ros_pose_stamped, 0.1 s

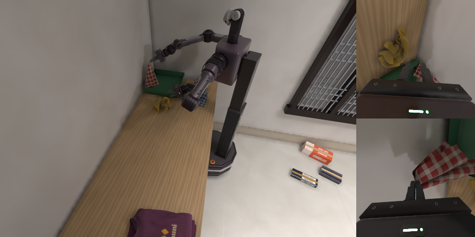R 739 56 326, 71 48 -51, -55 -7 -84, 2. L 404 249 206, 82 10 -56, 51 28 81, 29. Base. Camera -284 1278 1145, 36 -61 -70, -85 -53 2
right_pose: {position: {x: 0.7392, y: 0.0556, z: 0.3261}, orientation: {x: -0.709, y: 0.500, z: -0.176, w: 0.465}}
right_gripper: {position: 0.0024}
left_pose: {position: {x: 0.4041, y: 0.2485, z: 0.2062}, orientation: {x: 0.509, y: 0.721, z: 0.317, w: 0.348}}
left_gripper: {position: 0.0285}
base: {forward: 0.0000, left: 0.0000, turn_left: 0.000}

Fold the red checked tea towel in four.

right_pose: {position: {x: 0.7389, y: 0.0556, z: 0.3262}, orientation: {x: -0.709, y: 0.500, z: -0.176, w: 0.465}}
right_gripper: {position: 0.0000}
base: {forward: -0.0001, left: 0.0002, turn_left: 0.000}
